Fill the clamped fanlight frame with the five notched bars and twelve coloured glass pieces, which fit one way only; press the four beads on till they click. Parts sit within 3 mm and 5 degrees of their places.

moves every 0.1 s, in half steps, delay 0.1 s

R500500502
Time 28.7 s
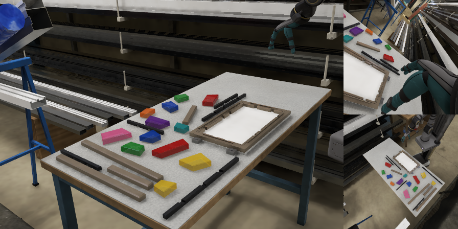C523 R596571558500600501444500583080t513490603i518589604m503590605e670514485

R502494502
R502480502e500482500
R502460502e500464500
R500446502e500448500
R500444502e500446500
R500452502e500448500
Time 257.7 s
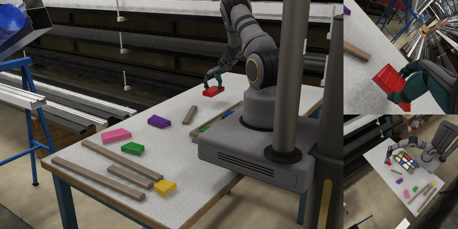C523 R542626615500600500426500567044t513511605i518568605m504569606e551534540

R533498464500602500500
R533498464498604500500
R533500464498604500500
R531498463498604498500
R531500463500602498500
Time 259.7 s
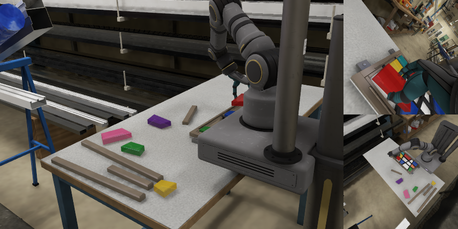C523 R569626585500600500583500445044t513511605i518568605m504569606e542531535

R505514497
hold
hold
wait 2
R500504502
R500512502502498500500
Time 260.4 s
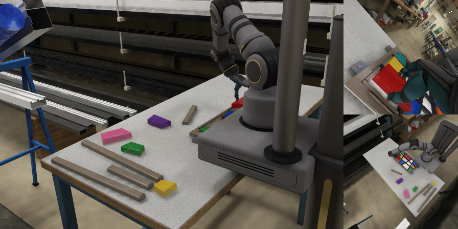C523 R570628585500600500579500438044t513511605i518568605m504569606e543534537

R500518502
R500520502
R500518500
R500516500
R500512500
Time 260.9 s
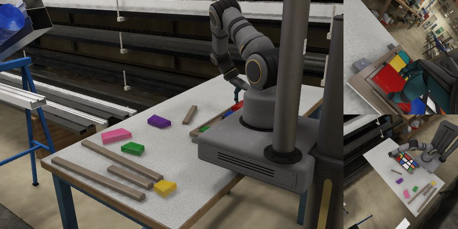C523 R569632585500600501579500439044t513511605i518568605m504569606e542536538

R500508500
R500504500
hold
hold
R500502500t500507500i499496500m500497500
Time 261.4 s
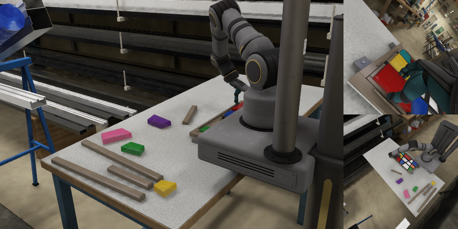C523 R570634585500600501579500439044t513511605i518568605m504568605e542537539

Rt500501500i500500501m500500501
R498490500t500499500i500501500m500501500
R496476499500498500500t500499500i500502500m500502500
R485462495500490502500t500499500i500502500m500503500
R466460487500478500500t500495500i500505500m500506500
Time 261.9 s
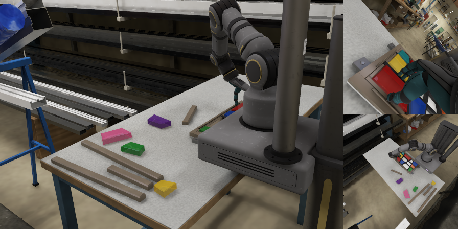C523 R569632585500600501580500439048t513509605i518570606m504570606e542536538

R430472474500456500500t500490500i500510500m500510500e472454452
R397486462500438500500t500488500i500511500m500511500
R369496453500420500500
R357498447500412500500
R352500445500408500500t499499500
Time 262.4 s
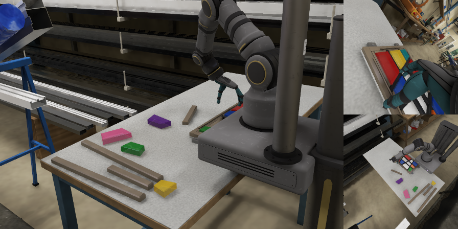C523 R550627578499600501597501476073t513496605i518582606m504583606e536527528

R350500443498408500500
R350500445500408500500
R350500445500408500500e473484440
R350498445500406500500
R352500445500406500500
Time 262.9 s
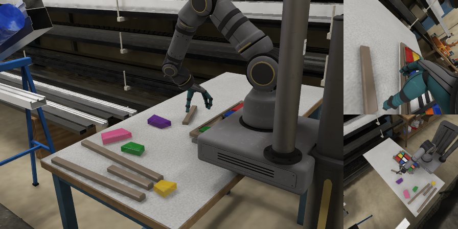C523 R515627565500600500587500550074t512496605i518583606m504583606e525521510

R350500445500406500500
R350500445500408502500
R350500445500408502500
R352500445500408502500
R352500445500406500500
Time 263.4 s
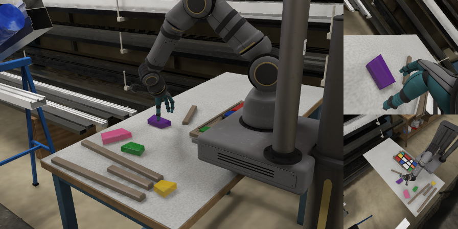C523 R485627554500600500541500591074t512496605i518583606m504583606e521521502

R352500445500408500500
R351498447500408502500
R359500451500412502500
R378504458500424502500
R404512468500440502500
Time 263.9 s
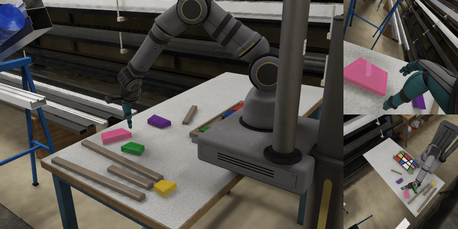C523 R453627542501600500473500596074t512496605i518583606m504583606e516525498

R441520481500462502500
R469522492500480502500
R490516500
hold
hold
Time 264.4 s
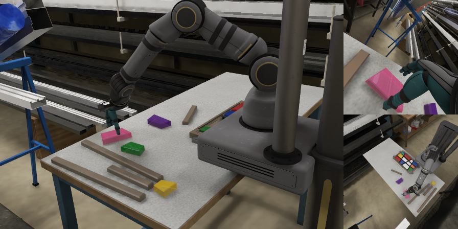C523 R443631538500600500452500588074t512496605i518583606m504583606e512531499

R502500502
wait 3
R502514502t500504500i500497500m500496500e497508507
R502526502
R501532504i500497499m500496499
R502528502t500503499i500498499m500496499
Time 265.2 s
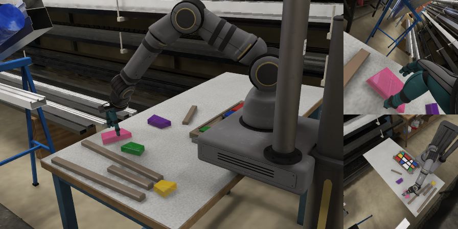C523 R443633538500600500452500588068t513499605i518580606m504580606e512532500

R502518502t500503500i500497500m500495500
Rt500504500i500495500m500495500
Rt500505500i500495500m500495500
Ri500495500m500495500
Rt500504500i500495500m500495500
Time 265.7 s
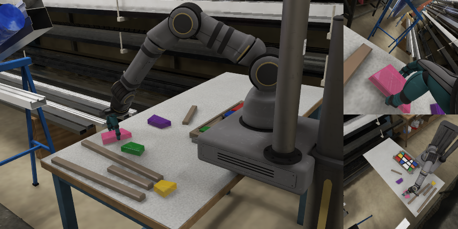C523 R443637538500600500452500588056t513504605i518574605m504573605e510534499

Rt500499500i500495500m499500500
Rt500502500i500499500m500499500
Rt500508500i500497500m500498500
Rt501514500i500493500m500496500
Rt501514499i500491499m500495499
Rt501514499m500494499
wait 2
R502484500
R502466500
R506446501500504500500
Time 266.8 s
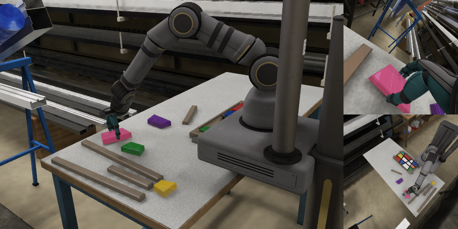C523 R443635538500600500452500588051t513507605i518570605m503571605e511533499

R518436503500512500500
R543444508500532500500
R571460509500556500500
R601480513500580500500
R623490515500596500500
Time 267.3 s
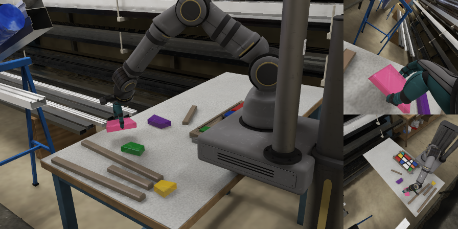C523 R451626539499600500472500596051t513507605i518570605m503571605e515526498

R635496517500606500500
R639498518500610498500
R639498516498610498500
R639498516498610498500
R639498516498610498500e519490530
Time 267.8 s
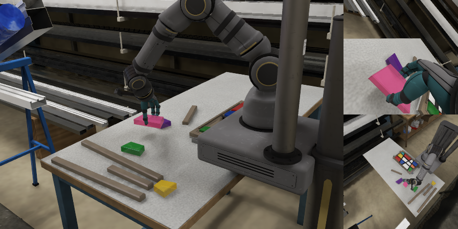C523 R479625543499600500548501588051t513507605i518570605m503571605e519522497

R641500519500610498500e520492536
R641498519500610498500
R641498519500610498500
R639498516498610498500
R639498518498610498500t499514499i499491500
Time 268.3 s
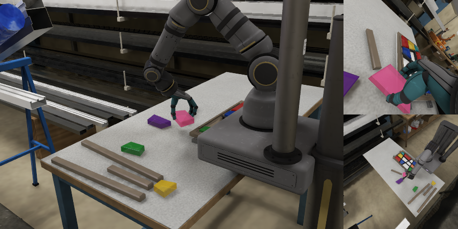C523 R512626546499600500598501518051t513507605i518570605m503571605e525519505

R637498518498610498500
R633498517498606498500
R615500514500592500500
R592504511500574500500
R560510507500546500500
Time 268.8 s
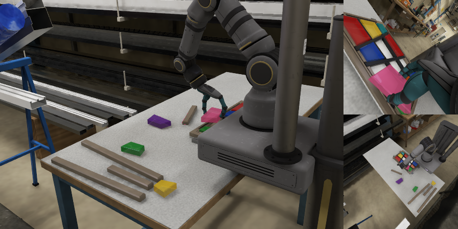C523 R538626550499600500585501447051t512507605i517570606m503571605e532519515

R531514506500524498500
R512512502
R502506500500502500500
R500500500
hold
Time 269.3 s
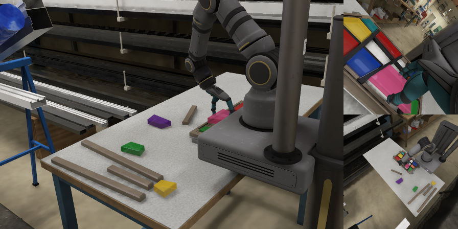C523 R542628550500600500579500438051t512507605i517570606m503571605e533520517

hold
R498504500502502498500
R498512500503502496500
R498520500503502496500
R500520500
R500520500t502514498
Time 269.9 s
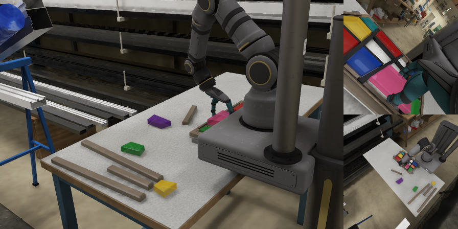C523 R542630550501600501578500437051t512507605i517570606m503571605e531521518

R500516500
R500512500
R500508500
hold
hold
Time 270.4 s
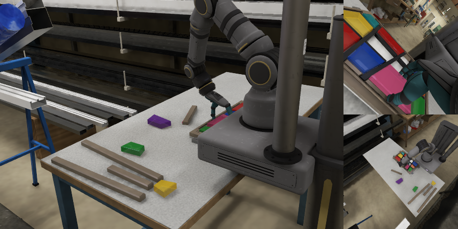C523 R542634550501600501578500437051t513507604i517570606m503571605e530524519

hold
R500502502t500507500i500496500m500497500
Rt499500500i500499500m500499500
R500490502t500499500i500501500m500501500e510492500
R498478500t500499500i500502500m500502500
R489464494502492500500t500498500i500502500m500503500
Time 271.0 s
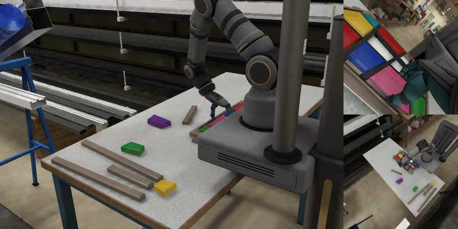C523 R542634550502600501578500437053t512505604i517571606m503572605e530524520

R472460487500482500500t500496500i500504500m500504500
R440470470500464500500
R410484459498446500500t500498500
R384496444498430500500
R371498439498420500500
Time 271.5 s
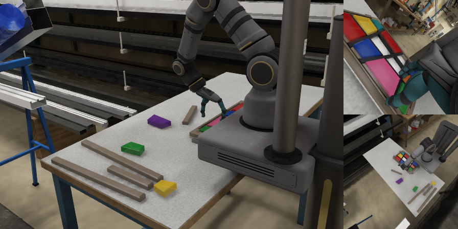C523 R531628545501600502590500457061t512502604i517575606m503576605e530519513

R364500434498416502500t500501500
R362500433498416502500
R362500433500416502500
R362500435500416502500
R362500435500414500500e466524455
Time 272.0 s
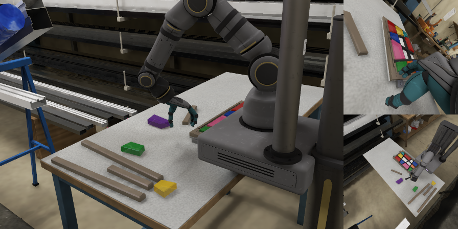C523 R502628531500600501598500518060t512502604i517575606m503576605e521521500

R362500433498416500500
R364500435498416500500
R370500437498420502500
R390506449500432502500
R414512459500446502500
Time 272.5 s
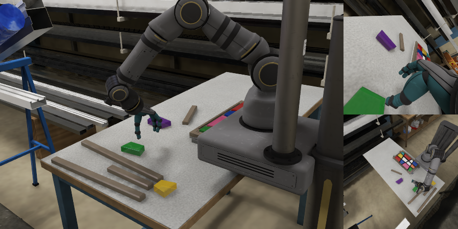C523 R472628516501600500569500572060t512503604i517575606m503576605e514527491

R447520478500468502500
R474522489500482502500
R492516499
hold
hold
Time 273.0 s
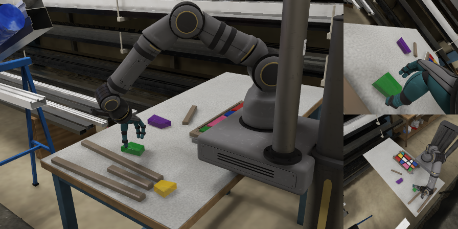C523 R463631512500600500553500585060t512503604i517575606m503576605e509532487

R502500502
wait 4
R501498504
hold
hold
hold
R500516500t501504500i500499500m500497500
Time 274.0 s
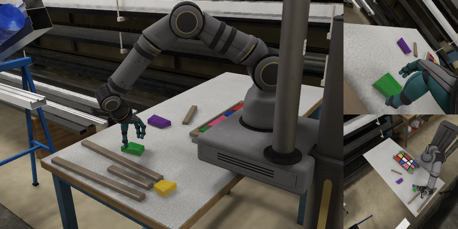C523 R463631512500600500553500585060t512503604i517575606m503576605e510532487

R500530500t501506500i500496500m500495500
R500534500t500506500m500495500
R502526502t500506500i500496500m500495500
R502514502t500505500i500496500m500495500
Rt500505500i500496500m500495500
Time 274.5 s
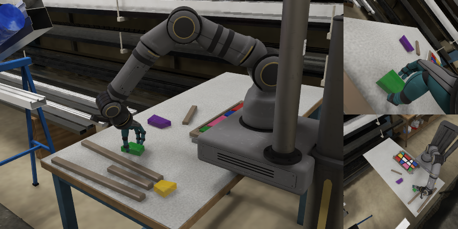C523 R463637512500600500553500585047t513510604i517571606m503570605e508535487

Rt500504500i500496500m500495500
Rt500504500i500495500m500495500
Rt500499500i500495500m500495500
Ri500495500m500501500
Rt500504500i500498500m500499500
Rt501511499i500496499m500498499
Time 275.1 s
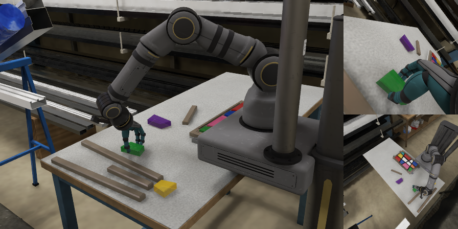C523 R463637512500600500553500585040t513511604i517564606m503565605e507536487

Rt501516498i500493499m500495499
hold
Rt501515498i500491499m500494499
Ri500491498
hold
R500496502
R500486502
R502470502500502500500
R506452503500504500500
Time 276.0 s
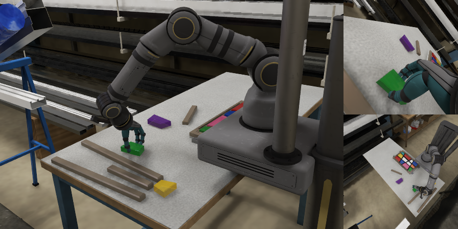C523 R463637512500600500553500585037t513514605i517564605m503564605e508536487

R515440505500508500500
R538446513500520500500
R567460521498534500500
R602478533498552498500
R626490542500566498500e538458534
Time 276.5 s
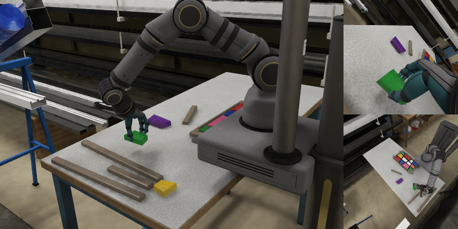C523 R470626514499600500564501577037t513514605i517564605m503564605e514526488

R642496547500576498500
R650498549500580500500
R650498547500580500500
R652498547500580498500
R650498549498580498500
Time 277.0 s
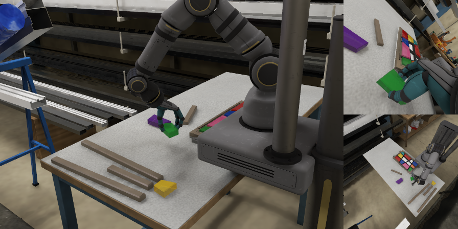C523 R497626523499600500593501537037t513514605i517564605m503564605e522519495

R652498549498580498500
R650498549500580500500t500515497
R650498547500580498500
R646500546500578498500
R640500545498574498500
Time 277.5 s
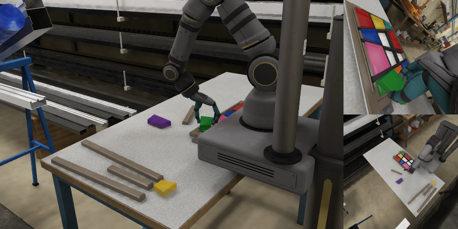C523 R533626534499600500596501472037t513514605i517564605m503564605e534513505

R619502539500562500500
R594506528500548500500
R558512517500530498500
R529514510500516498500
R509512506
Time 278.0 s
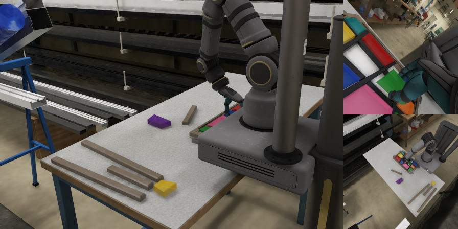C523 R554627540499600500579500438037t513514605i517564605m503564605e538514513

hold
hold
R500498500
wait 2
R500506500499500504500
R498512500499498506500
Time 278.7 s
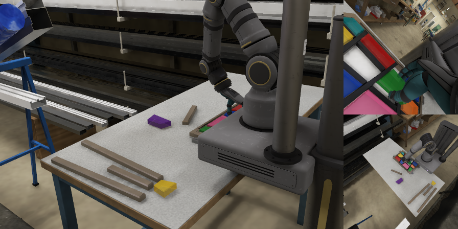C523 R555628541500600500577500436037t513514605i517564605m503564605e537515514

R500518500497498506500
R500520500
R500520500
R500518500
R500514500
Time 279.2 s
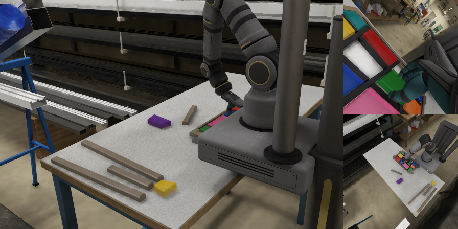C523 R555632541497600498578501437037t513514605i517564605m503564605e536517516

R500510502
hold
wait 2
R500502500t500507499i500496500m500497500
Rt500499500i500499500m500499500
R500490500i500501500m500501500e513490498
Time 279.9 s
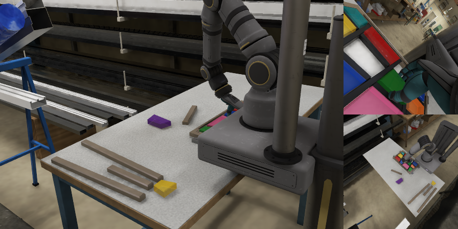C523 R555634541498600498578501437038t513513605i517564605m503564606e535519518

R498478502t500499500i500502500m500502500
R487464506502492500500t500499500i500503500m500503500
R467460512502482500500t500495500i500506500m500506500
R433470522500462500500t500490500i500511500m500510500
R400486534500444500500t500488500i500513500m500513500
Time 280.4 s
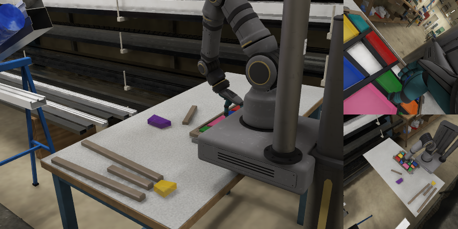C523 R551629542497600499582502442047t513509605i517569605m503569606e537515515

R374496543500428498500i500508500
R359500547500420498500
R352500549502414500500i500501500
R350500549502414500500
R350500551502414500500
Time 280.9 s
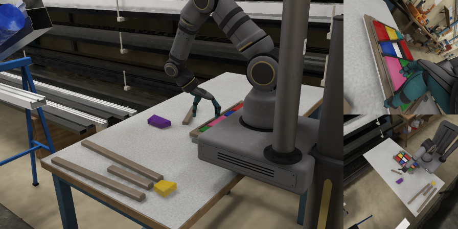C523 R520627552499600498600501500069t513498605i518580605m503580606e526521510

R350500551502414500500
R352500549502414500500
R357502548504418503500
R378508540504428503500e471538503
R404514533502444502500
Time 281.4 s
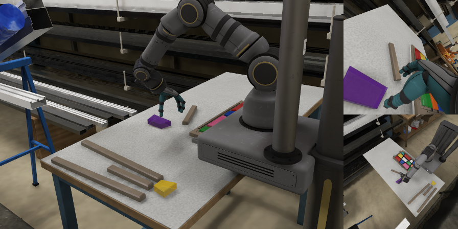C523 R492628561500600499584500554069t513498605i518580605m503580606e517528508

R443520522502464502500
R471522515
R491516506
R497508504500498500500
R502502502
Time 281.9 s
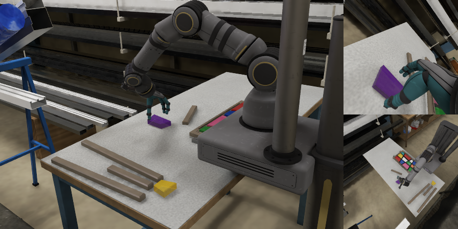C523 R481631565500600500571500570069t513498605i518580605m503580606e514534510

hold
hold
hold
R502512502t500502500i500497500m500498500
R502526502502500502500t500504500i500495500m500496500
R502532502m500496500
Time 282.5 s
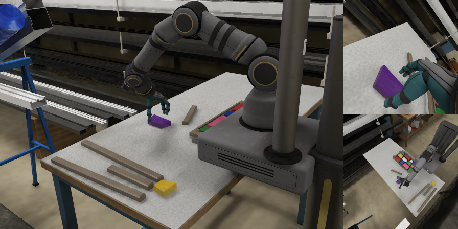C523 R481633565500600500571500570066t513500605i518578605m503579606e514535510

R502528502t500504500i500495500m500495500
R502516500t500504500i500495500m500495500
R502508500i500495500m500495500
Rt500503500i500495500m500495500
Rt500504500i500495500m500495500
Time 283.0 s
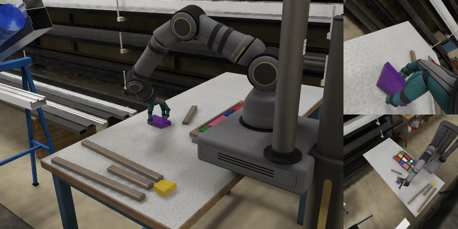C523 R482637565499600501571500570053t513505605i517570605m503572606e512538510

Ri500499500m500495500
Rt500504500i500501500m500495500
Rt500504500m500499500
Rt500501500i500498500m500498499
Rt500506500i500494500m500496499
Rt500511499i500491499m500494499
Rt501513499i500491499
Rt501514498i500491499m501493499
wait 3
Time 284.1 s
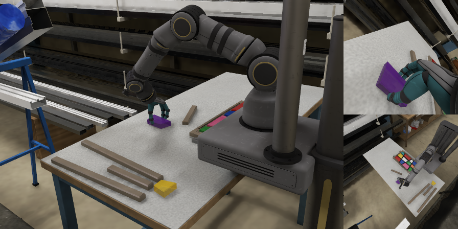C523 R482637565499600501571500570044t513510605i518567605m504567606e512538510

R500484502
R502468502
R506448501500504500500
R518438499500508500500
R545444496500522500500
R580460495500538500500
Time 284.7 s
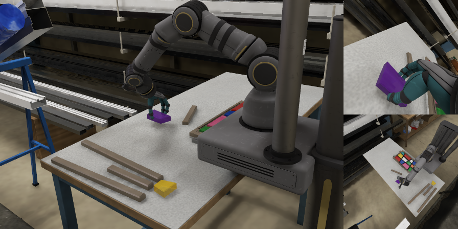C523 R482630565499600501572500569044t513509605i518567605m504566606e514533509

R618480492498556500500
R642490490498568500500
R657496489498574498500
R661498488498578498500
R661498488498578498500e548474527
